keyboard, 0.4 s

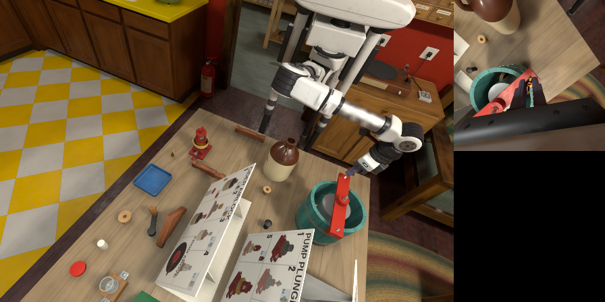R 521 602 441, -10 98 15, 81 0 58, 13. Base. Camera 1613, 9 77 63, 99 -11 0

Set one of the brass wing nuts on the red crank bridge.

> f24 x13
